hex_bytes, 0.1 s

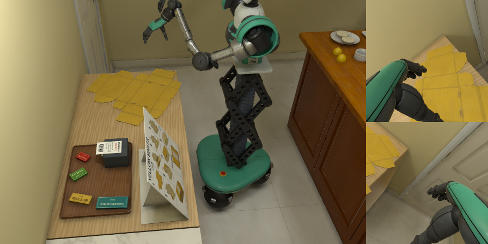R -79 930 2097, 0 100 0, -100 0 -9, 96, tips 15 -12 123, 21 106 124, 4 106 125, -13 107 122, -28 104 102. L -144 950 1767, 0 100 0, 100 0 9, 96, tips 15 12 123, 21 -106 124, 4 -106 125, -13 -107 122, -28 -104 102. Base. Camera 2126, 0 66 75, 100 0 0

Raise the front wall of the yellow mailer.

87F8818917AA7E586300080080080080080080080080080080080080080080080072D78589280D78E872000800800800800800800800800800800800800800800800800800800
